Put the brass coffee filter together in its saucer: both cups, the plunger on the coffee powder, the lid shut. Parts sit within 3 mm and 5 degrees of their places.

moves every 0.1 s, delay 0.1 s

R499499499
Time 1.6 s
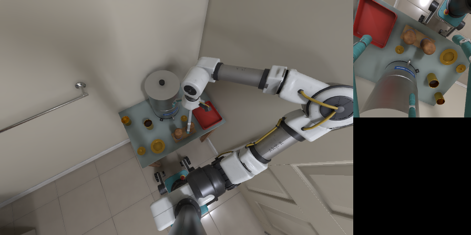C570 R516675315500600500410500456175t500404700i583548700m417548700e596580281

B500503500
B500512500
B500524500
B500537500
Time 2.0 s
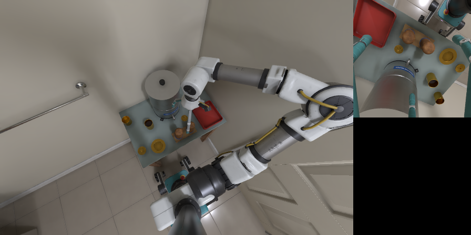C570 R514675315499600499410499456175t500404700i583548700m417548700e593580281

R494497495 B500547500
B500555501
B500560501
B500563500
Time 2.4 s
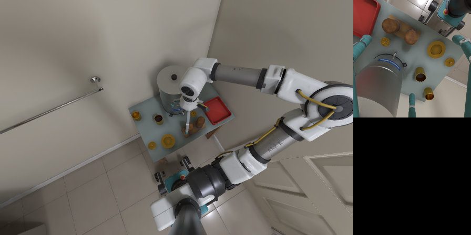C570 R513675314500600500410500456175t500404700i583548700m417548700e594578282

B500564500
B500563501
B500560501
B500554500
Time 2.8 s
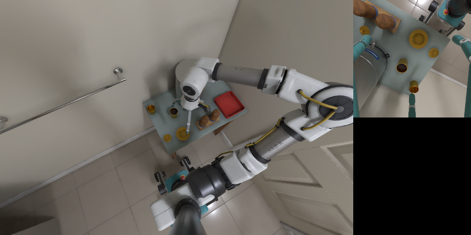C570 R515675315500600500410500456175t500404700i583548700m417548700e598579283

B500546500
B500537500
B500527500
B500515500
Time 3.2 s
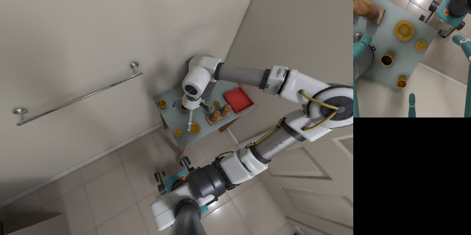C570 R518675316500600500410500456175t500404700i583548700m417548700e600580283

hold
hold
hold
hold
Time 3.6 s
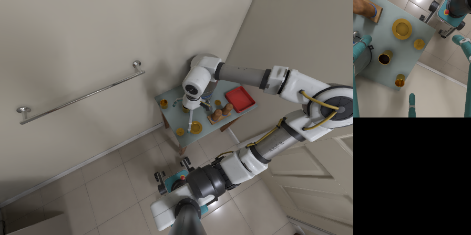C570 R517675316500600500410500456175t500404700i583548700m417548700e598581282

hold
hold
hold
hold
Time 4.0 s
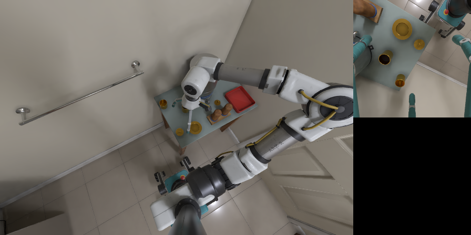C570 R516675315500600499410500456175t500404700i583548700m417548700e596580281

hold
hold
R494505505t500505500i496498500m504498500e500507513
R488513512500501501500t500510500i491495500m509495500e496514526
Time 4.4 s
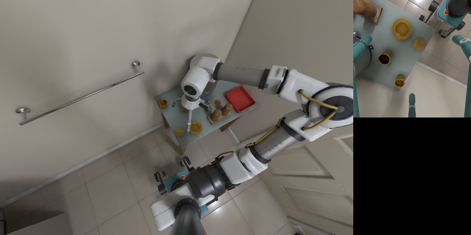C570 R516675315500600500410500456175t500404700i583548700m417548700e596580282

R479524524500503502500t500512500i490494500m510494500e491523544
R472532533500505503500t500511500i491495500m509495500e487531554
R467538539500506504500t500511500i491495500m509495500e483535557
R465541541500507505500t500511500i491495500m509495500e478534552
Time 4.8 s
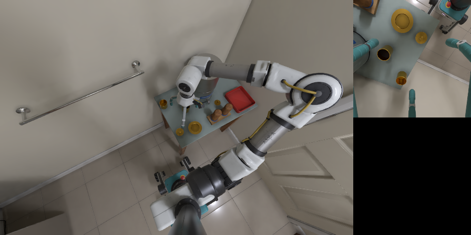C570 R509683324498600499409498459149t500420700i570541700m430541700e592585294

R465542542500508505500t500511500i491495500m509495500e475530545
R465542542501508506500t500511500i491494500m509494500e476533542
R464542541501508506500t500511500i490494500m510494500e474533539
R464543542501508506500t500511500i490494500m510494500e476538538
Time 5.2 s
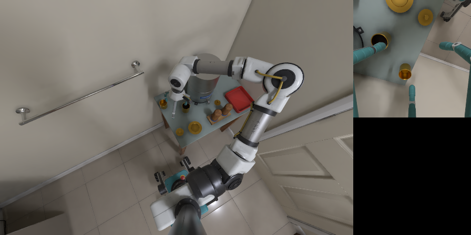C570 R497698339493600499406493468120t500435700i558533700m442533700e584596310

R465543542501507506500t500511500i490495500m510495500e474539535
R466544541501507505500t500511500i490494500m510495500e472538532
R467544540501507505500t500511500i490494500m510494500
R468542537501506504500t500505500i496498500m504497500
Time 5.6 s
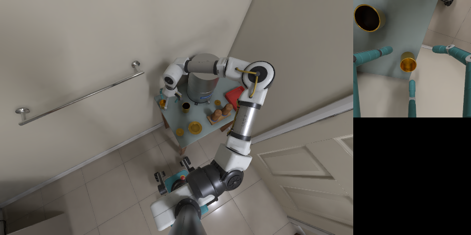C570 R485713353487599500404487476090t500450700i545526700m455526700e574607321

R474536529501505504500t500504500i496498500m504497500
R482528520t500504499i496498499m504498499
R490516510t500510498i487492498m513493498
Rt500501500i498499500m502499500
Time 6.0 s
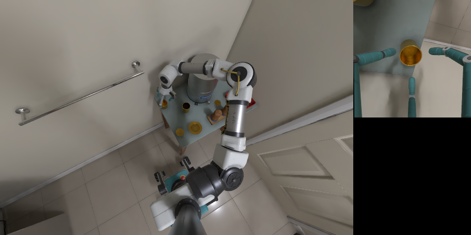C570 R477725363483599501403484481075t500457699i538522699m462522699e564616328

Rt500497501i502501501m498501501
Rt500495501
R500499498
Ri501501500
hold
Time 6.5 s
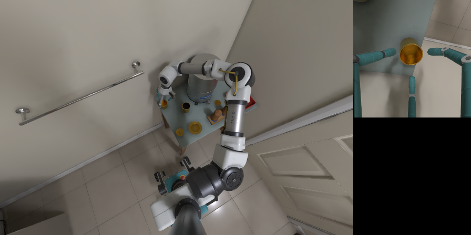C570 R476726364483599502403483481075t500456700i538522700m462522700e563617329

hold
R499497498
R499497497
hold
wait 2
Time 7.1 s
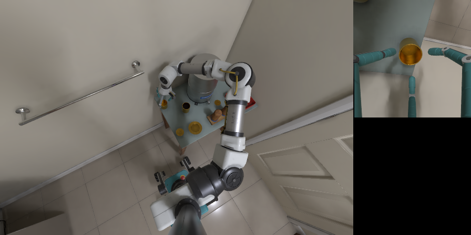C570 R476726363483599502403483481075t500456700i538522700m462522700e563616329

R500506499
R500513499
R500521499
R500523499
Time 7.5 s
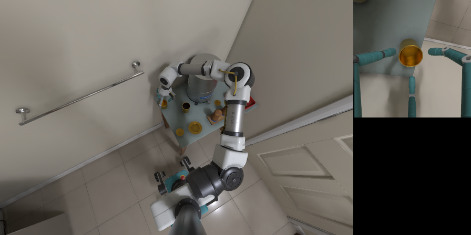C570 R476728363483598502403483481075t500456700i538522700m462522700e563617329

R500521498
R500516498
R500510498e501511504
R500504499
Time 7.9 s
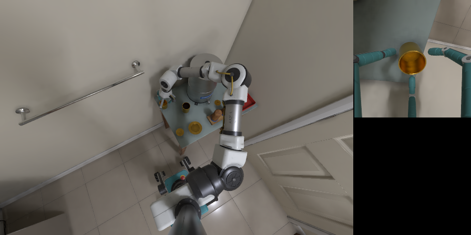C570 R476735363483599501403484481075t500456700i538522700m462522700e561620331

hold
hold
hold
hold
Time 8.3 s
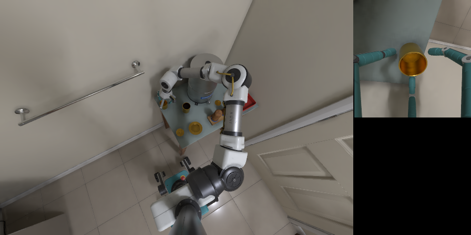C570 R477736363483599502403483481075t500456700i538522700m462522700e562621330

Rt500505500i496497500m505497500
hold
Rt500505500i496497500
Rt500505500i495498500m505497500
Rt500505500i495498500m505497500
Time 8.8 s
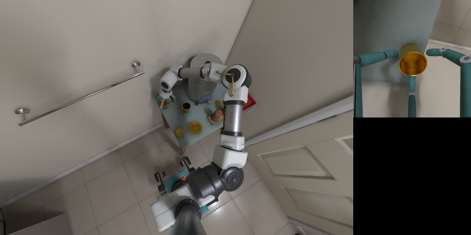C570 R477736363483599502403483481065t500461700i534520700m467519700e562621330

Rt500505500i495497500m505497500
Rt500505500i495497500m505497500
Rt500501499i498499499m502499499
Rt500509498i489493497m512493497
Rt500517496i479487494m522487493
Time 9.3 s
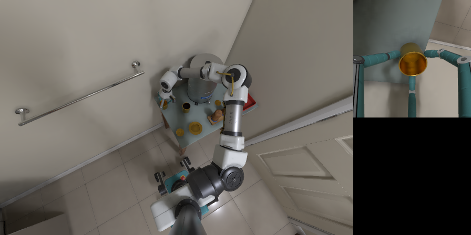C570 R477736363483599502403483481055t500466700i530518700m471517700e562621330

Rt500522494i473484491m527484491
hold
R500494498t500520495
R501486496
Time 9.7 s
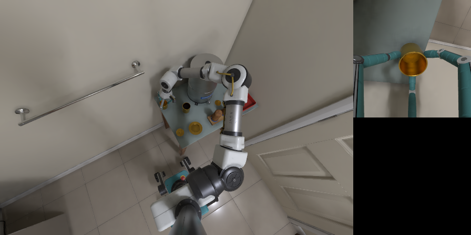C570 R477736363483599502403483481052t500468698i529517699m473516699e562621330

R506479488500499500500i473484491
R514475474500498500500
R525477461500496500500
R535481451500494500500e544487484
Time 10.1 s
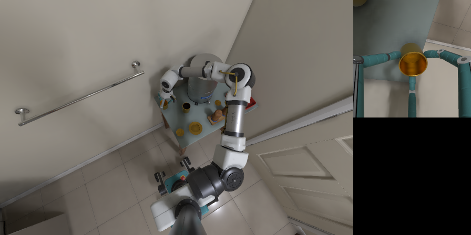C570 R479730359483598501403483480052t500468698i529517699m473516699e565617328

R542486448500493500500e551492482
R547491447499493500500e555498480
R551494450499492500500e558502477
R554496452499492499500e562508474
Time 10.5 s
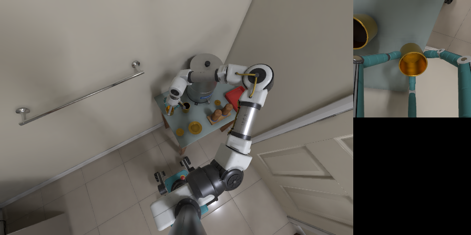C570 R491726344482598501405483473052t500468698i529517699m473516699e581613323

R557497456499492499500e564517471
R559499459500492499500
R559501464500492499500
R559502468500493499500
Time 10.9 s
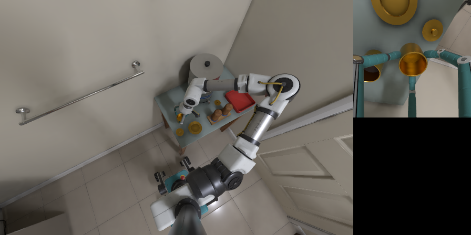C570 R510725329482598499408483465052t500468698i529517699m473516699e602617312

R553503475499494499500
R543505481499496499500
R531506487499497499500
R519507493
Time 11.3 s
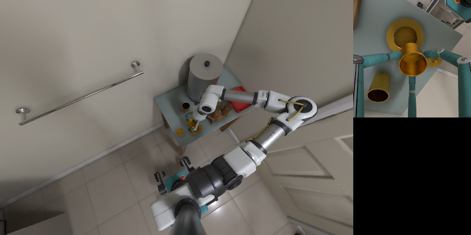C570 R528727320482598497411482458052t500468698i529517699m473516699e624635298

R511506496
hold
hold
hold
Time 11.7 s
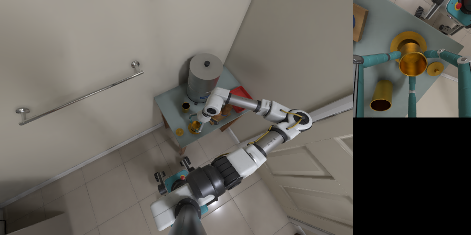C570 R533729318482598497411483457052t500468698i529517699m473516699e629649292

hold
hold
Ri473485492m527485491
R498499499
